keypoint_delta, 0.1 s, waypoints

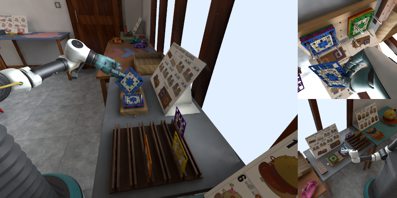R -113 273 600, 92 19 -35, 17 61 78, 1, tips 15 38 124, 23 55 125, 6 54 125, -10 42 56, -22 42 51. Base. Camera 445, 2 56 83, 100 -3 0

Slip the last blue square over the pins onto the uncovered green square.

R487519519518479551512478540t502514495i499494497m499493497r501499501l500500500 B499500500
